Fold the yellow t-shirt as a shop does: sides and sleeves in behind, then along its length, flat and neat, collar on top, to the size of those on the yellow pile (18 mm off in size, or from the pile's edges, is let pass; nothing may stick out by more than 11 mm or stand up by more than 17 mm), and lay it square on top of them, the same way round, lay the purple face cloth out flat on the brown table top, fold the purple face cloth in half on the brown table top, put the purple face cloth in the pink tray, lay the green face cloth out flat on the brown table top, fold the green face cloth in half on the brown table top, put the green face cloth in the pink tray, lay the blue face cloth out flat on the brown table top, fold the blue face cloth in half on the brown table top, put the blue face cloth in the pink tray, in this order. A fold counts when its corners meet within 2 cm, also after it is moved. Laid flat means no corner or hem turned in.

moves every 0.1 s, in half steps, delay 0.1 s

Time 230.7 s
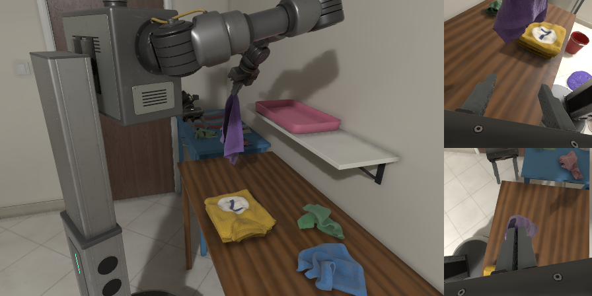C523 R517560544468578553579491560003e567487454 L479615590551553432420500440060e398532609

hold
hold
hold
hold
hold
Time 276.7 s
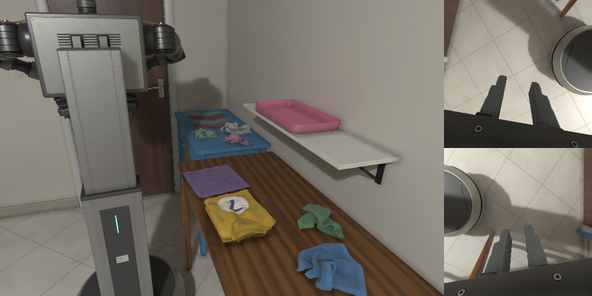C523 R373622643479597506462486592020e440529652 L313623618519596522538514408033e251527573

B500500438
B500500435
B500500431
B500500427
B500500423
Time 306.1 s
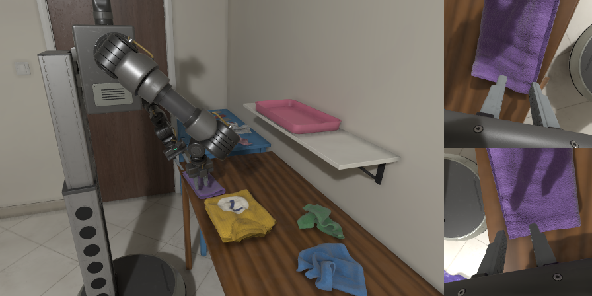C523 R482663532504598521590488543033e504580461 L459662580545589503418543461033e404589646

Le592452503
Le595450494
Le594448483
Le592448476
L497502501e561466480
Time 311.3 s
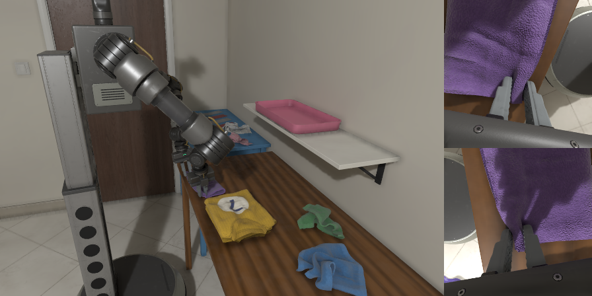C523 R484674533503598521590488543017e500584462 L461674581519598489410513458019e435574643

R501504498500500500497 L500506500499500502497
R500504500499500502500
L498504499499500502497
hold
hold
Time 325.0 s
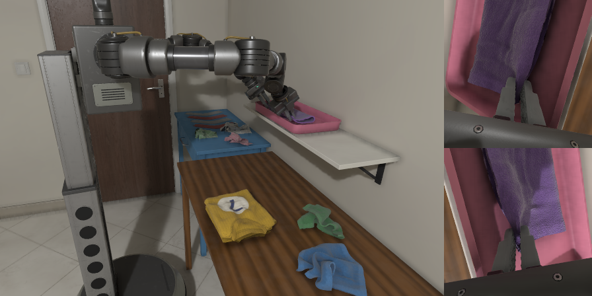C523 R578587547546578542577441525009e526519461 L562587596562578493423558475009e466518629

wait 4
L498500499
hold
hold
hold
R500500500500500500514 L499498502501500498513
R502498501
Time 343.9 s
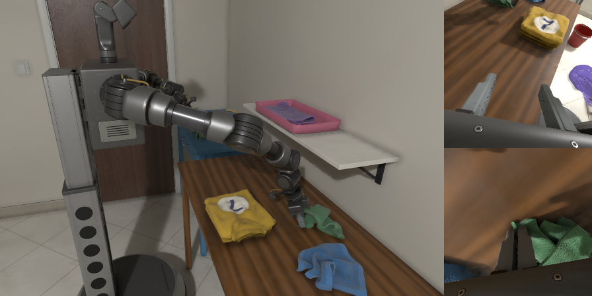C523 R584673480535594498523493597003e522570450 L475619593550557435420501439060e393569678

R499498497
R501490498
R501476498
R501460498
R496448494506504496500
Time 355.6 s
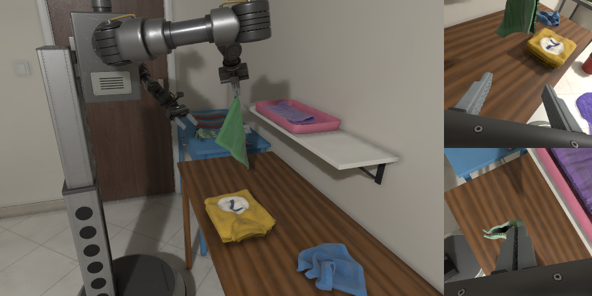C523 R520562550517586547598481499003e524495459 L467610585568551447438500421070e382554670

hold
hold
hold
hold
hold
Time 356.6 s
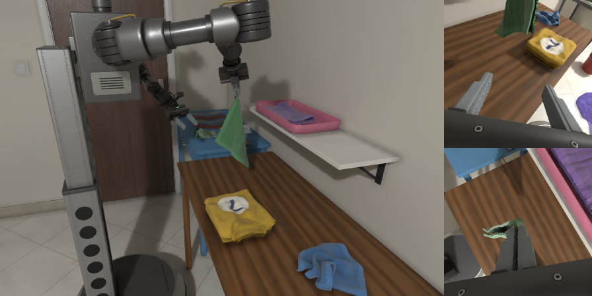C523 R520562550517586547598481499003e524495459 L467610586568551447438500421070e382554670

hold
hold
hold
L509500492497498497495
L518502485496498494500
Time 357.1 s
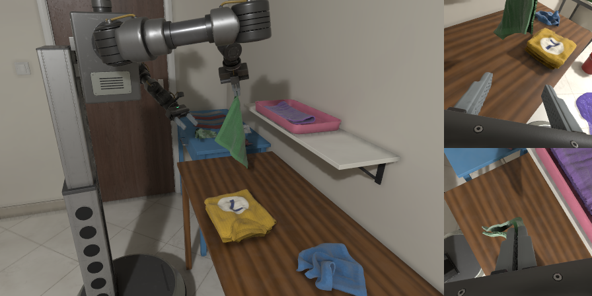C523 R520562550517586547598481499003e524495459 L467610585568550447438500421070e382554670

L530504474493498489495e523530482
L540504469492496487500
L546504465490496486495
L546504463488496485500
L546506463489496484495
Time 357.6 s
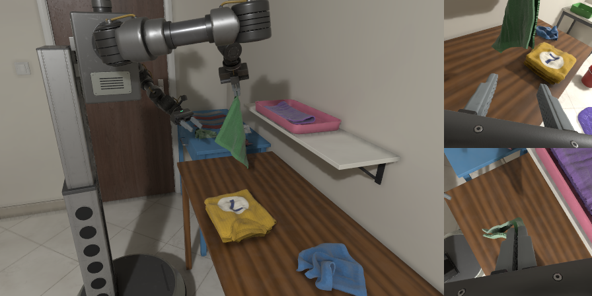C523 R520562550517586547598481499003e524495459 L477611577574538445440500420056e389565664

L546506465491496484500
L547508465492496487495
L549508468493496489500
L547510467493496489495
L544512470492498491500
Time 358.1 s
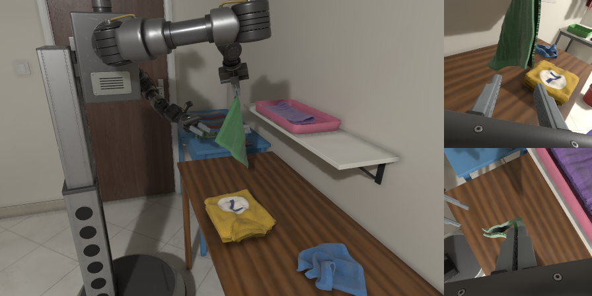C523 R520562550517586547598481499003e524495459 L488612570579526445443500418041e394574656

L535510476494498494495
L526506485497498495500
L511504491499498497495
L503502497e509500499
L500500500500500500495
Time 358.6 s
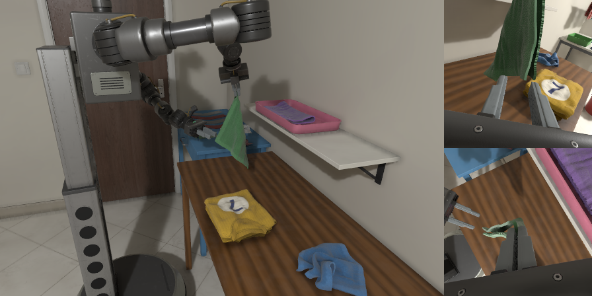C523 R520562550517586547598481499003e524495459 L494614565581520445444500417031e399580649

hold
hold
hold
L501500496
L504502493
L509502491
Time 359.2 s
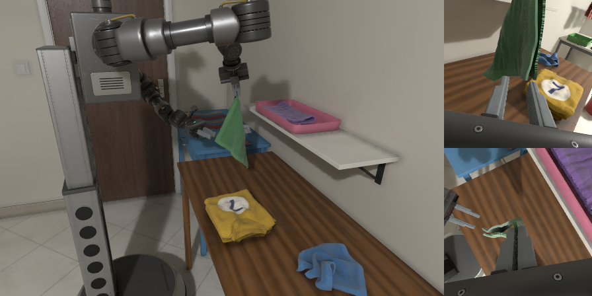C523 R520562550517586547598481499003e524495459 L495614565581520445444500417026e400579649

L513502487
L515502486
L516504484
L515502486
L517502487
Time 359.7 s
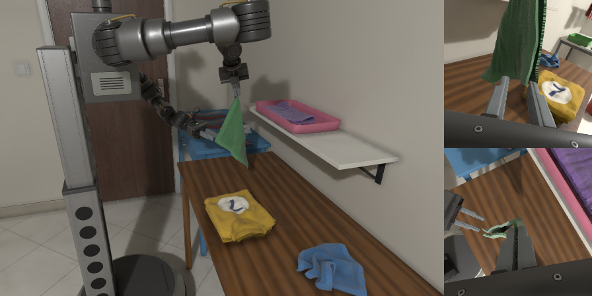C523 R520562550517586547598481499003e524495459 L498615561581520445444500417026e403581646

L518502489
L518504489
L518502489
L518502491
L515502494
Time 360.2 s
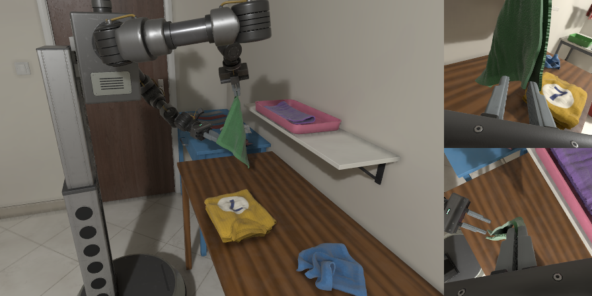C523 R520562550517586547598481499003e524495459 L503616559581520445444500417026e407582643

L510502495
hold
hold
hold
hold
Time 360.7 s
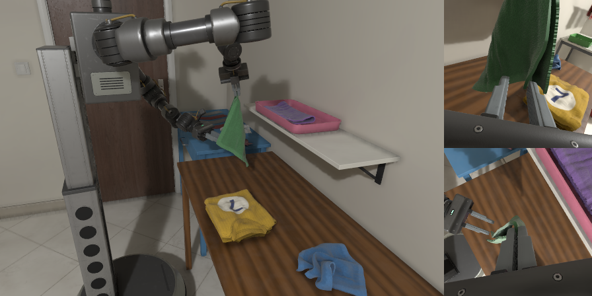C523 R520562550517586547598481499003e524495459 L505616558581520445444500417026e409583641

hold
hold
hold
L498500499500502500500
L496498499500506500500
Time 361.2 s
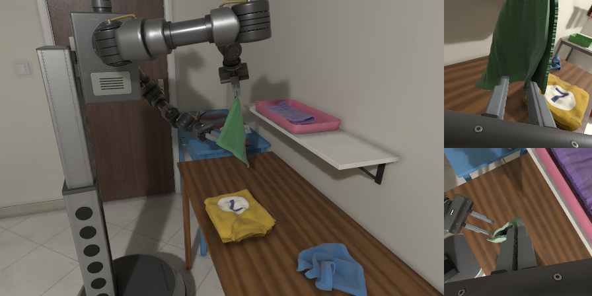C523 R520562550517586547598481499003e524495459 L504616558581520445444500417026e409583641

L496498499500510500500
L494500498500512500500
L493500496500512500500
L493500496500512500500
L493498496500512500500
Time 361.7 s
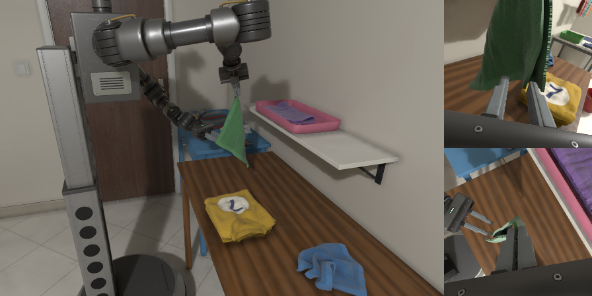C523 R520562550517586547598481499003e524495459 L503616557576520438437500422026e410581644

L492500497500512500500
L494498498500510500500
L496500499500508500500
hold
L500500500500502500500
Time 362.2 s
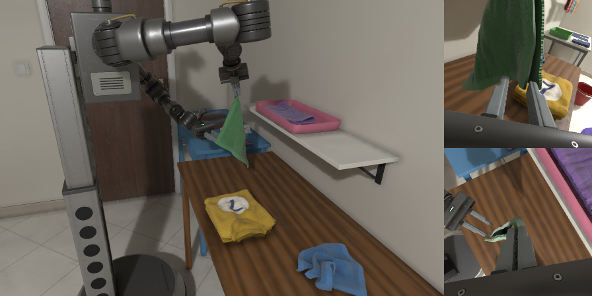C523 R520562550517586547598481499003e524495459 L502616557571520432431500428026e411578646

hold
hold
hold
hold
hold
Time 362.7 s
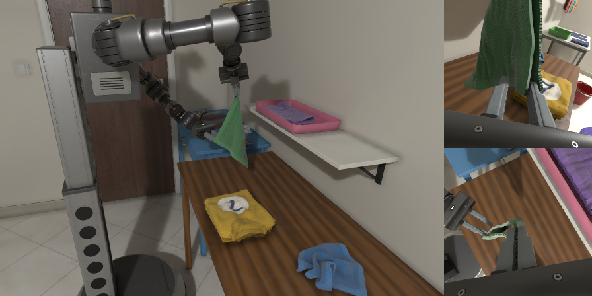C523 R520562550517586547598481499003e524495459 L502616557570520432430500428026e412578646

hold
hold
L501500496
L504500493
L507502492
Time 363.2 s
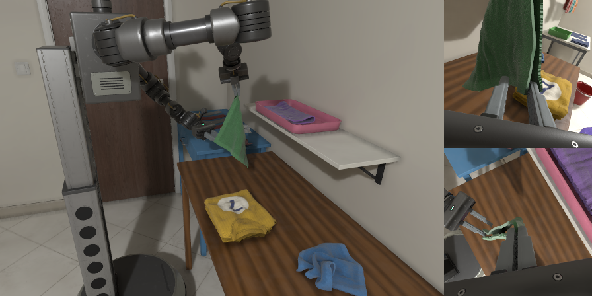C523 R520562550517586547598481499003e524495459 L502616556570520432430500428026e412578646

L509502492
hold
hold
hold
L500500500500500500493
hold
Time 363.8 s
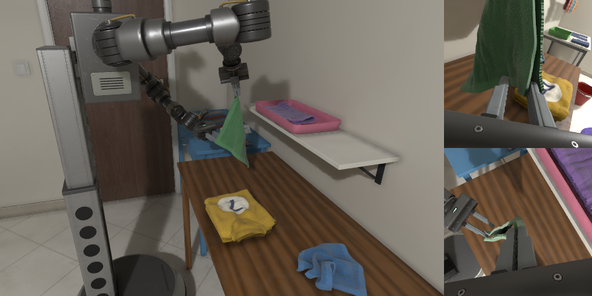C523 R520562550517586547598481499003e524495459 L504616555570520432430500428026e413579644

hold
L500500500500500500493
hold
L498500499500500500496
hold
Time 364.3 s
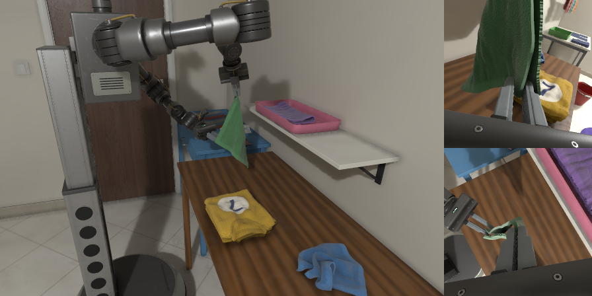C523 R520562550517586547598481499003e524495459 L504616555570520432430500428008e413579644

L500500500500500500497
L500498500
L500498500500500500497
hold
hold
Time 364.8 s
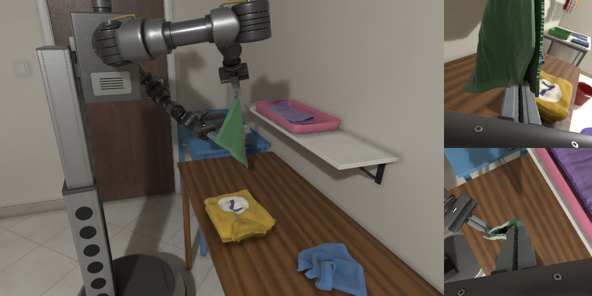C523 R520562550517586547598481499003e524495459 L504616555570520432430500428003e413579644

L500500500500500500504
hold
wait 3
R498502499502500501500 L498500506504500501500
R500506500504498501500 L497498516508502503500
R500510500504496499500 L495496528511504504500
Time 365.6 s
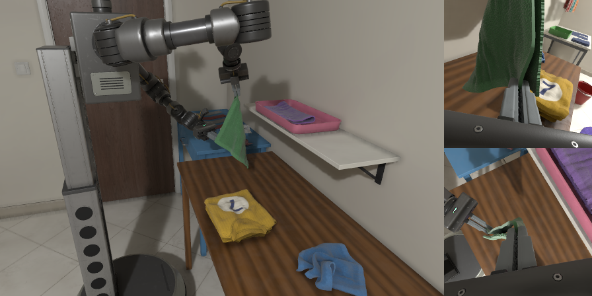C523 R520563550517586548598481499003e524496459 L503616556570522432430501428003e413578645

R502514501506494500500 L496496537515504505500e509460537
R501520503508490501500 L496496545521506507500e511450544
R501524503510490501500 L495492553525508508500
R501526503513490500500 L494490555527508509500
R501526503513488500500 L494490555526508511500
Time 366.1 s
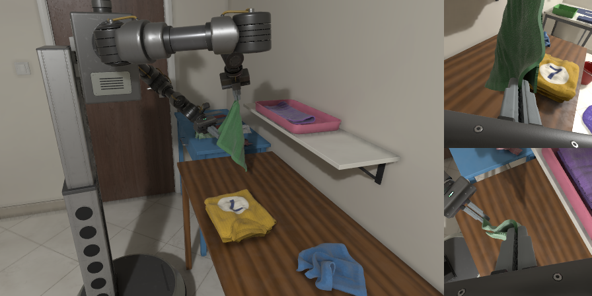C523 R521567550513583554598481505003e525502454 L502615567565536434427508432003e415569653

R504528501511488499500 L495488553526508511500
R502528501511488499500 L497486552528508509500
R501530503513490500500 L498488550528508509500
R501530503513490500500e494532473 L499486546528508509500
R504532501511488499500e493534477 L501484547528508511500e525440519
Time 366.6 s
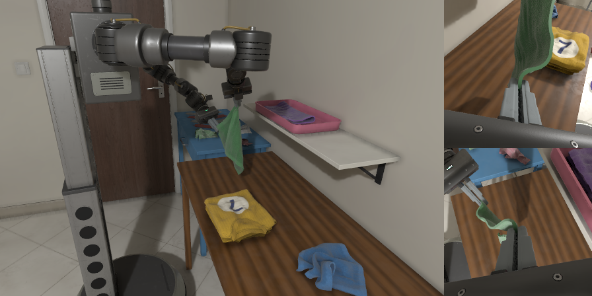C523 R521575551508577563597480512003e524513447 L501612580557556440422517440003e418555662

R502530501511488499500e492536479 L501484542526508511500e530438512
R501530503512488502500 L503482543527508509500
R502536501512488502500 L501484540528508509500
R501534503513488500500 L504478539528508509500
R501534503511488499500 L506478538528508511500
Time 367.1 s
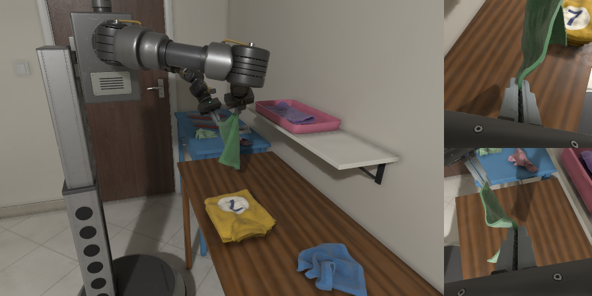C523 R522583551501571571596479520003e522522441 L502608590549573452416523450003e424541666

R501536503511488499500 L507478536528508511500
R501536503511488499500 L507474536528508511500
R502536501511488499500 L508474534527508509500
R502532501511490499500 L507474530527508509500
R501530503511490499500 L506476525523506508500
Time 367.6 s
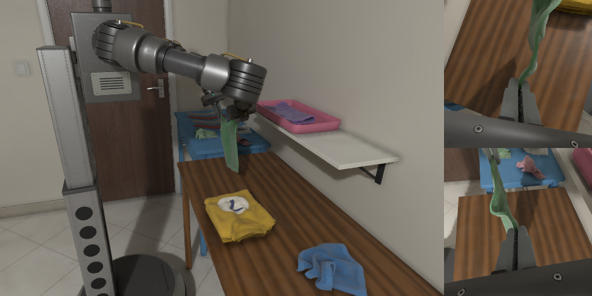C523 R522592552494564577593476528003e519531438 L504602599539586468411526461003e433528664

R499528502508492501500 L508478521521506507500
R500522500506494500500 L505484516515504505500
R499514502 L505488510511502504500
L500494506
R499502502500498500500
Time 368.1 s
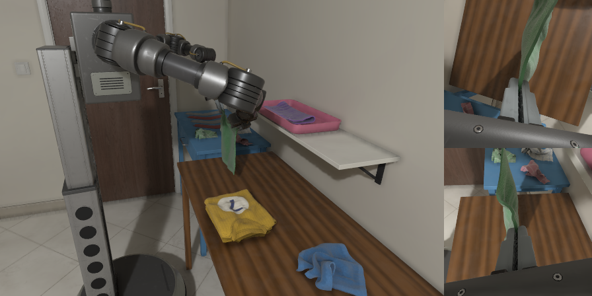C523 R523597552490559580592474531003e518537438 L505597604534592479409526468003e439520661

L498500499500502500500
hold
hold
L500500500
hold
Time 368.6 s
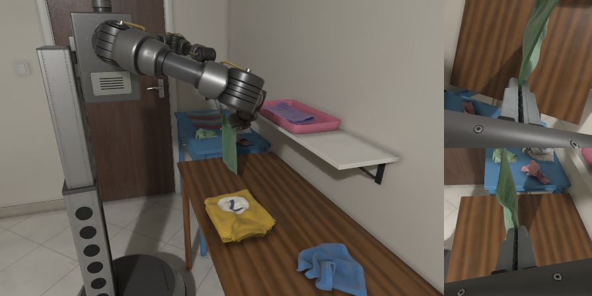C523 R523598552489559580591475532003e518537438 L505597604534592479409526469003e440519661

hold
hold
hold
hold
hold
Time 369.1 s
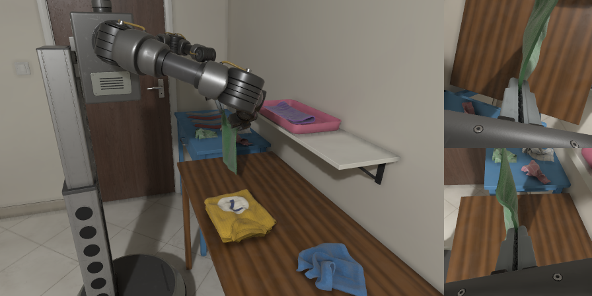C523 R523598552489559580591474531003e518537438 L505597604534592479409526469003e440519661

hold
hold
hold
hold
hold
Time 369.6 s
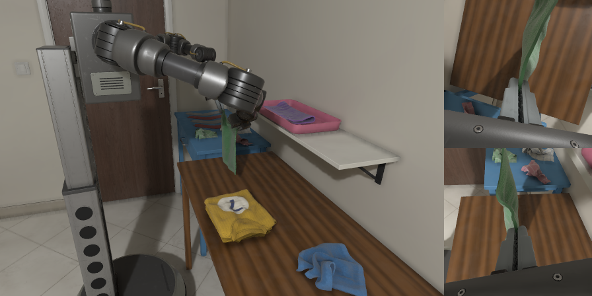C523 R523598552489559580591474531003e518537438 L505597604534592479409526469003e440519661

hold
hold
hold
hold
hold
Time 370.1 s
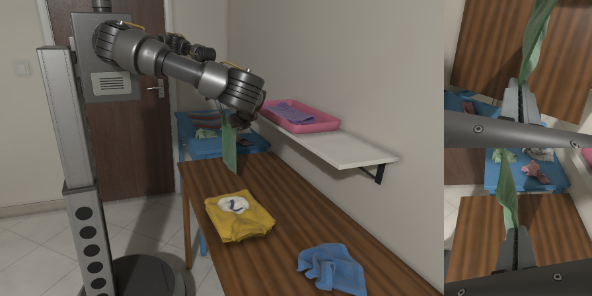C523 R523598552489559580591474531003e518537438 L505597604534592479409526469003e440519661

hold
R502500501 L501502503
R505502504501500498500 L504504506
R511506506499500496500 L509508509503500499500
R516510509500500494500 L515510513503500497500
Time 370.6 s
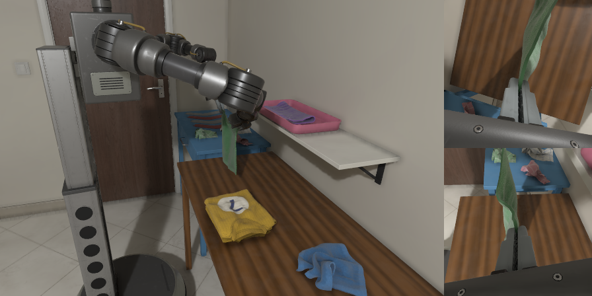C523 R523598553490559580591474531003e518537439 L506598605534592479409526469003e439519661

R520514511500500494500 L518514516504500495500
R522516511500500494500 L519516519504500493500
R525520513501500492500 L523522520504498493500
R527524513501500490500e503508522 L525526521505498491500
R529530514502502488500e503508522 L527530520505500491500
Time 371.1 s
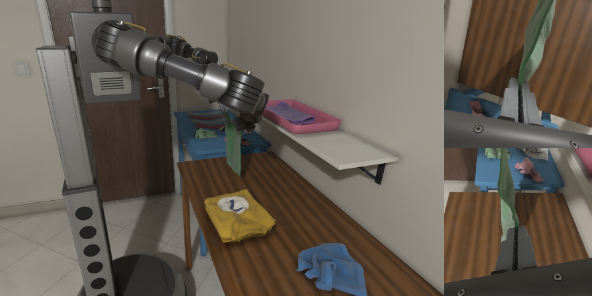C523 R529602556493560580590468531003e518539442 L510602609538591482410531469003e440522660

R531534515500502487500e501514523 L530532518506500489500
R530538512500502487500 L528538516506500489500
R528540509500502487500 L527540513506500489500e503524492
R523544506498502487500 L520544509504500489500e503528491
R516546503496500486500 L515546505504500489500
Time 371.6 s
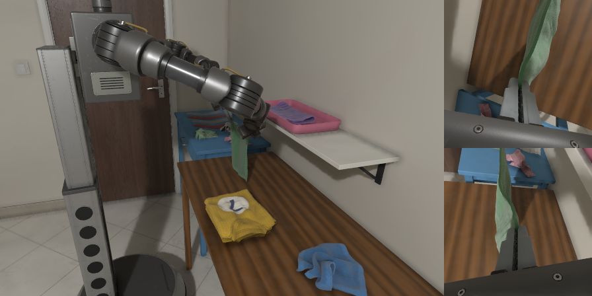C523 R536611559500560580586459530003e518543448 L517612613545588486413540471003e440528659

R498546499494496485500 L498546499503500491500
R483542494492492485500 L483540494503500491500
R470536490492490485500 L468536489503500492500
R462532487492490487500 L460532487503500492500
R459528484492492487500 L458528486502500494500
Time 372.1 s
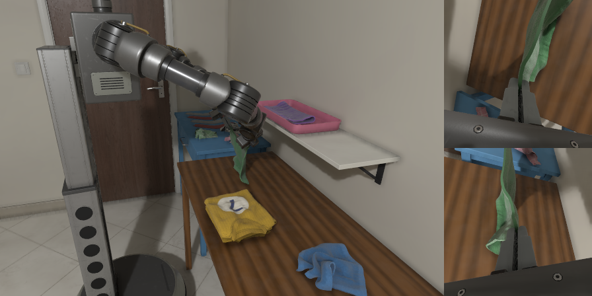C523 R534622558504564577579451537003e517547451 L515622612552585489416547472003e437536659

R459526484494492487500 L457526484502500494500
R457526484493490489500 L459524484502500494500
R456528485493490489500e497506497 L458528486502500494500
R460528487493492489500 L460528487500500494500
R462530487494492487500 L460530487500500494500
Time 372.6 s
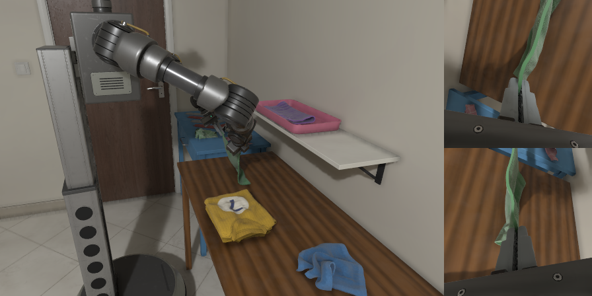C523 R523629554505568573571446546003e515550449 L505629608555583490419551472003e430543661

R463532485492490487500 L460534487502500494500e476526503
R464534488492490487500 L464534488502500494500
R464536488491490489500 L466534487503500492500
R464538488491492489500 L466536489503500492500
R466534489494492487500 L466536489503500492500
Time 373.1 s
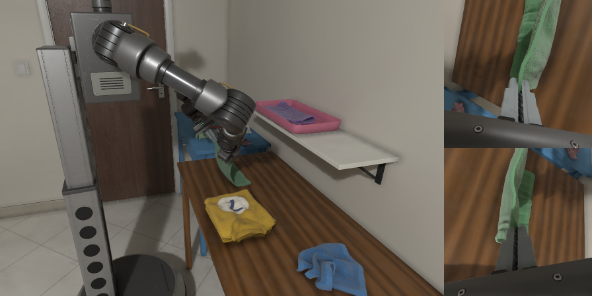C523 R514637551507572569561443555003e514553449 L495637605560580491421556473003e424550661

R466536489494492487500 L466536489502500494500
R466536487492490487500 L464536488502500494500
R466536489492490487500 L466536489502500494500
R466536489491490489500e492516510 L466536489503500492500
R466536489493492489500e492518512 L466536489503500492500
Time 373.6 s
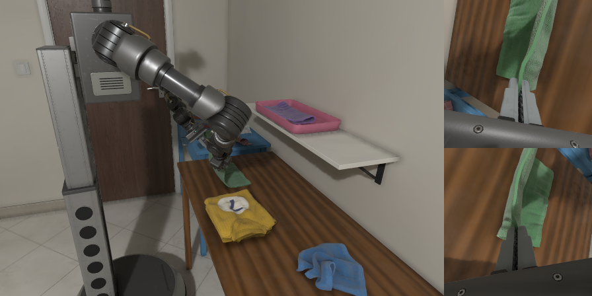C523 R505647548510576564549440564003e511560451 L486647602564577493425560474003e416560659

R466536489494492487500 L466536489503500492500
R465536486492490487500 L466534489502500494500e484530484
R466536487492490487500 L466534487503500492500e485532480
R468534487493492489500 L466534487503500492500
R466534489495494490500 L466534489503500491500
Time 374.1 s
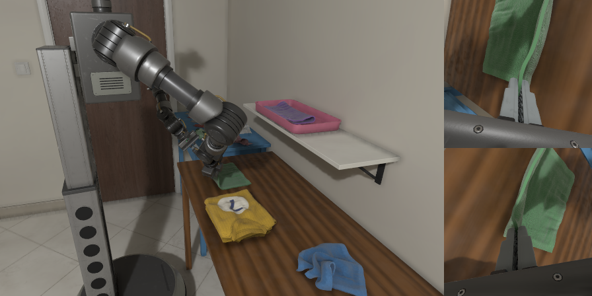C523 R497655545513579560538440570003e508564453 L478655599568574494428564475003e412567656

R468532489495494490500 L468532489503500491500
R468530489494494492500 L470530490503500491500
R472528489494494492500 L472528491503500492500
R474526489494494492500 L474526489503500492500
R477524492496494492500 L477524492503500492500
